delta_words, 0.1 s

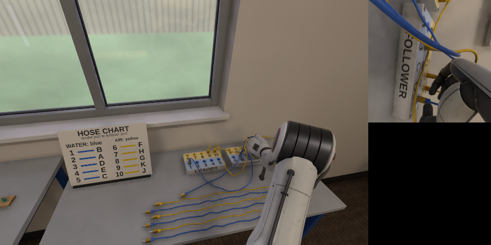R 470 707 758, 65 54 54, -63 -1 77, 11, tips 24 44 154, 25 89 157, 9 62 102, -14 58 90, -30 54 82. Base. Camera 775, 0 56 83, 100 0 0

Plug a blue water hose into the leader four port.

R left 5 up 5 near 4 close 1t500500500i500500500m500500503r500500503l501501501 B500500500
